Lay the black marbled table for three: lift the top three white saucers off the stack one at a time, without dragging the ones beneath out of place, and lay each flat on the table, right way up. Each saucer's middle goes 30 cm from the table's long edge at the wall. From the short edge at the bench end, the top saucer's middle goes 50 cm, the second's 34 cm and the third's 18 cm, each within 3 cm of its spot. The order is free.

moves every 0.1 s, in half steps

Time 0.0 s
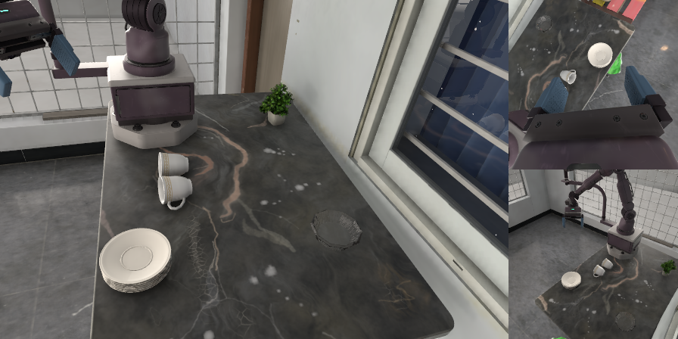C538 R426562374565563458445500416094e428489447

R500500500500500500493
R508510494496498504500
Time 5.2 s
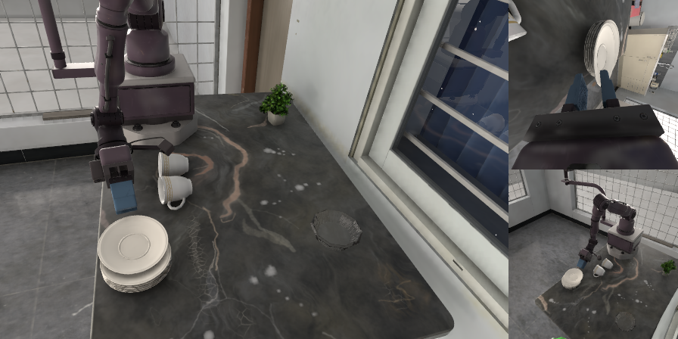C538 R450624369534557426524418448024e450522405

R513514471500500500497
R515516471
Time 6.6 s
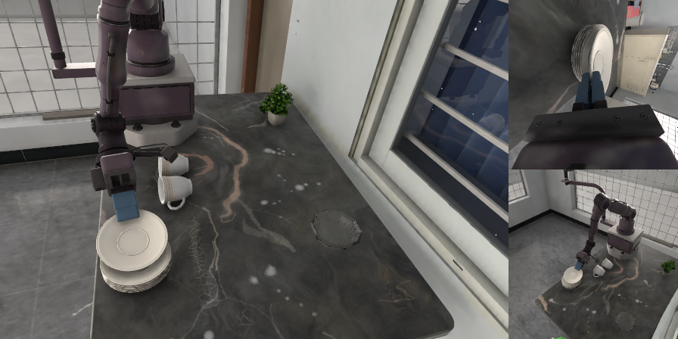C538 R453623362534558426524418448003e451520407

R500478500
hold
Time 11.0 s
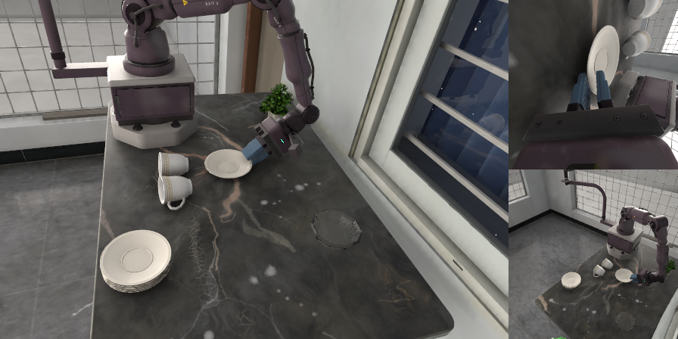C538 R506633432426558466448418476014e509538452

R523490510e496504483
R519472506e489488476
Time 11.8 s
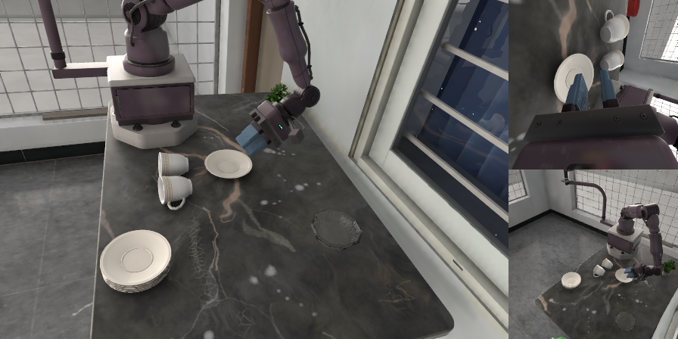C538 R502617418429560463446420472024e498522441

R445478415503494497500
R443486414500492497500
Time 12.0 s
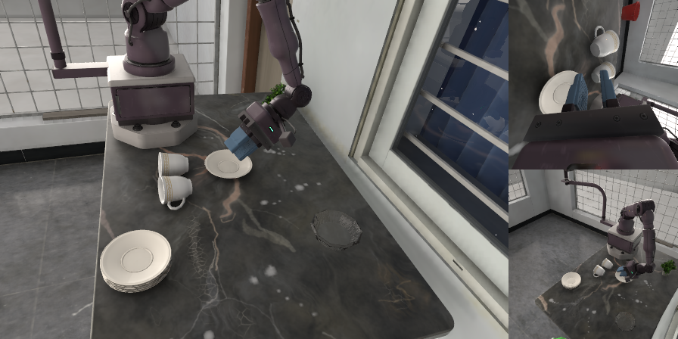C538 R496614408431562462446421470024e494519437

R445492415501492496500
R446496414503494497500
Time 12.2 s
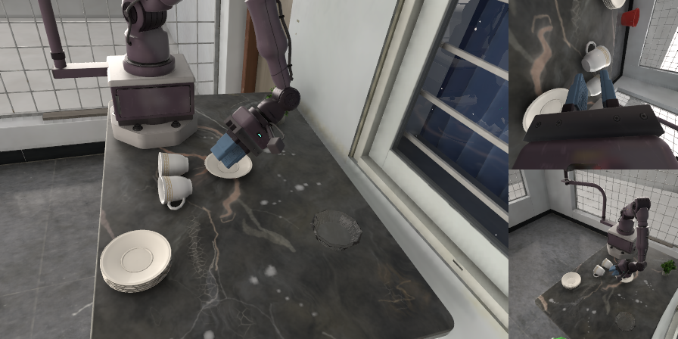C538 R489613399433563461446422468024e490517434

R445498412503494497500
R443500414501492496500
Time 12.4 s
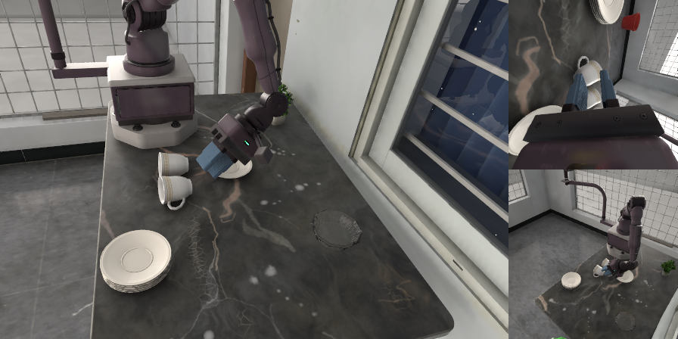C538 R483613389435564460446423466024e486516430

R443500414501492496500
R445500412501492496500
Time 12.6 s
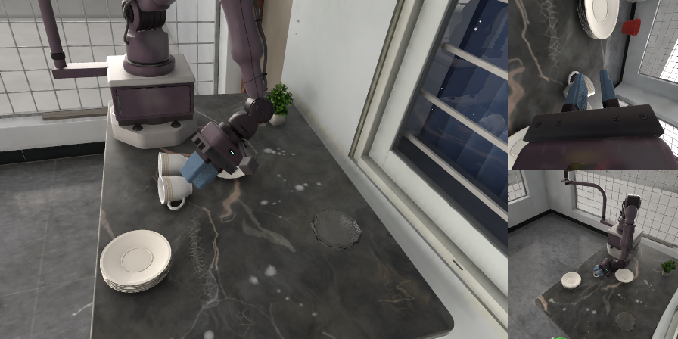C538 R478613382436565459445424464024e482516426

R445502412503492497500
R445504415503492497500
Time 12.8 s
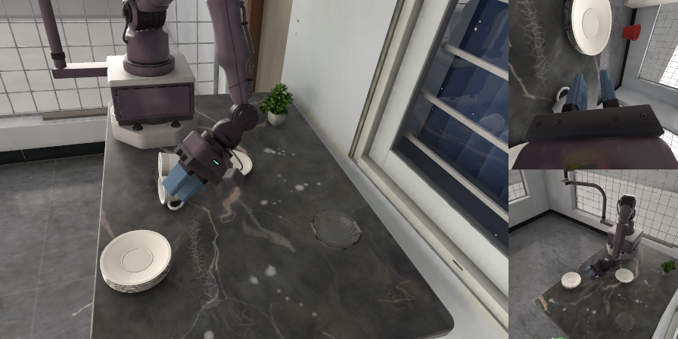C538 R470613369439567457446426461024e478516422

R443506414503492494500
R445508415503492494500
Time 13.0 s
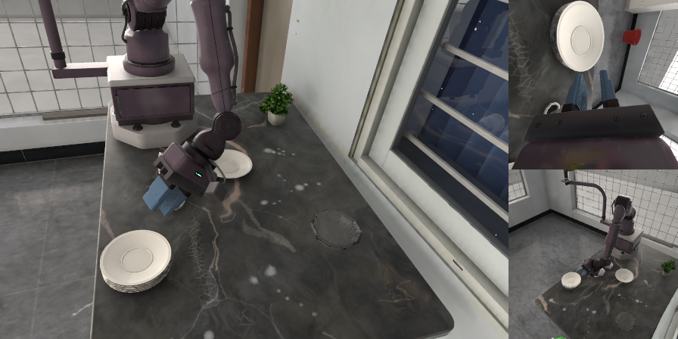C538 R466614362441568457445427460024e474518418

R445512415503494497500
R446516419503494497500
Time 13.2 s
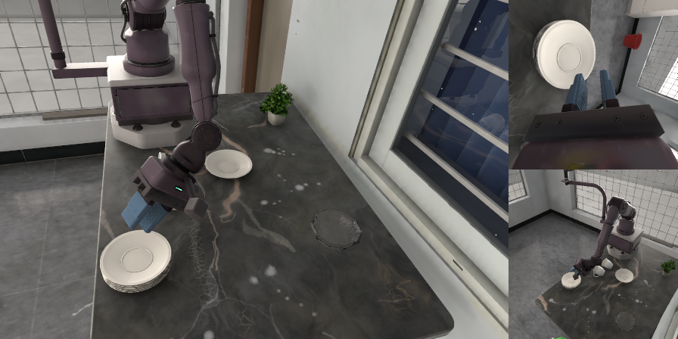C538 R458615350443570456445428457024e470521413

R450520428501494496500
R456524447
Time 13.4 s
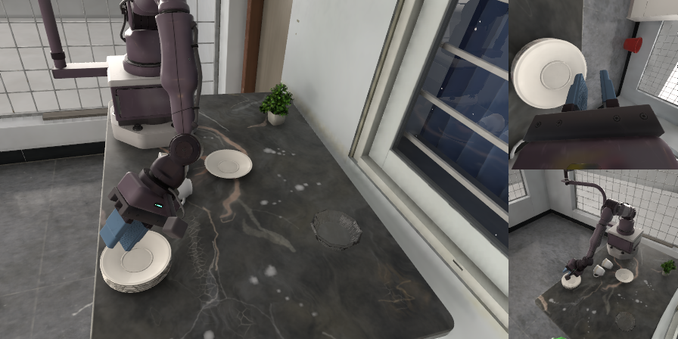C538 R453617344445571456445429455024e465524409

R467526465
R484524482
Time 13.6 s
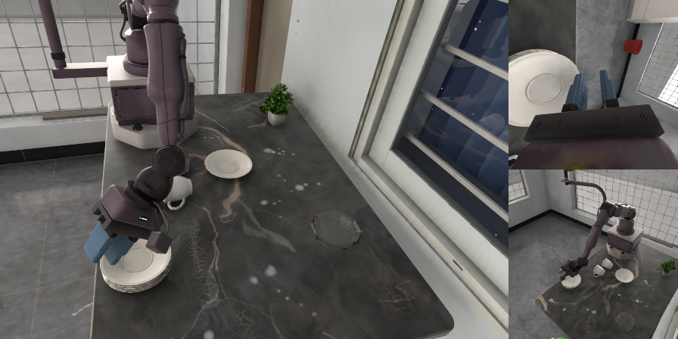C538 R448620338446571455445430455024e463528406

R497520497
R501512501
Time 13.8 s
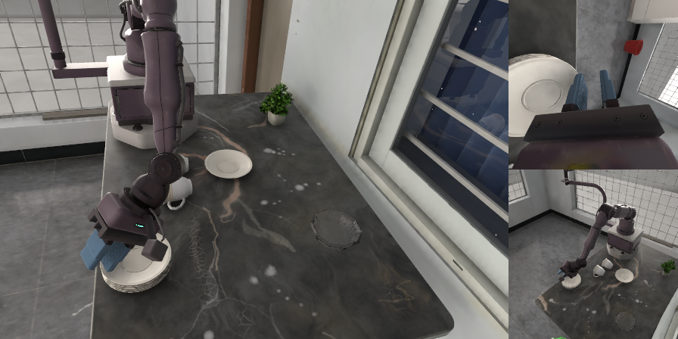C538 R447623337446571455445430455024e463530405

hold
hold
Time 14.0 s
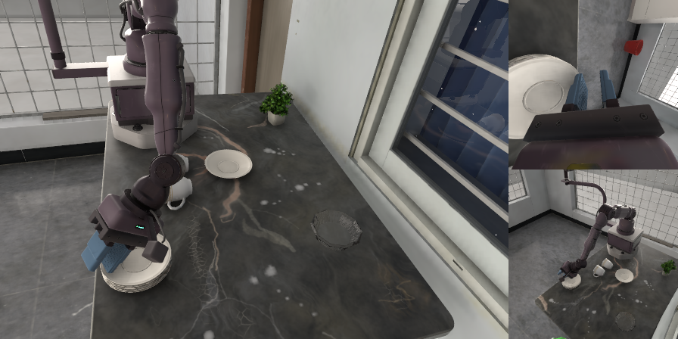C538 R447623337446571455445430455024e463530405

hold
R500508500
R500518500
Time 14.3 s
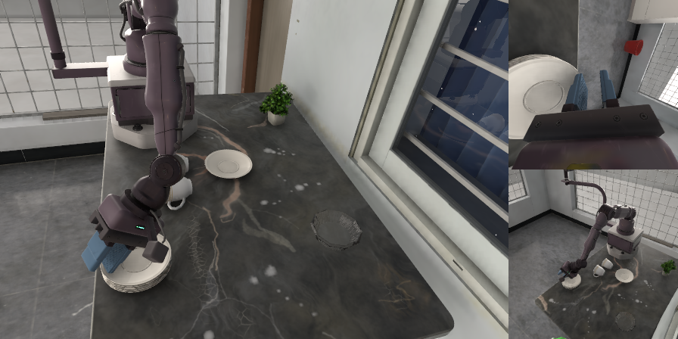C538 R447624337446571455445430455024e464530405

R500520500
R501516501
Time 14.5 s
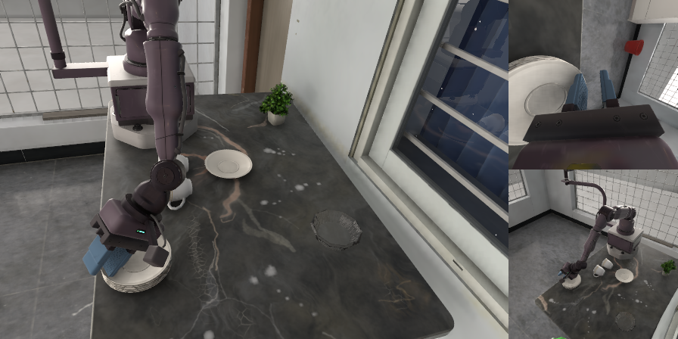C538 R447626337446571455445429455024e464532404

R504508504
R509504508
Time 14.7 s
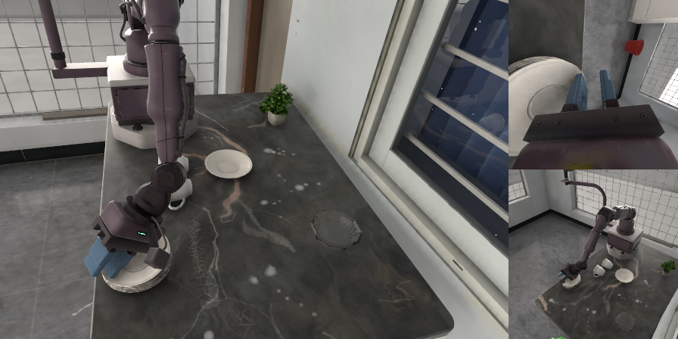C538 R448627338446571455445429455024e464533404

R513504512
R516504515
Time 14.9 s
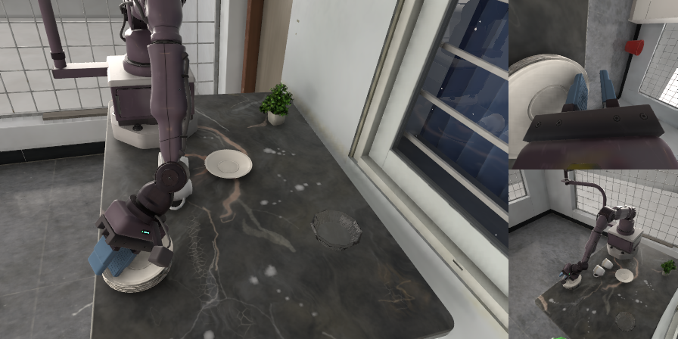C538 R449627339446571455445429455024e465533405

R516504515
R516500512
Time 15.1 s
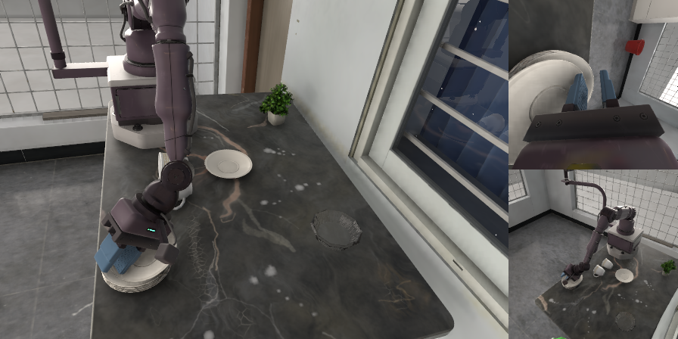C538 R450628340446571455445429455024e467532405

R512486508
R509472508
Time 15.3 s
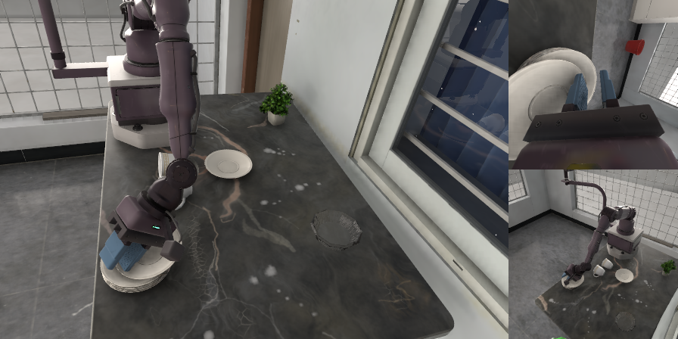C538 R452627341446571455445429455024e467531406

R522468520497500503500e520474523
R540470533496500507500
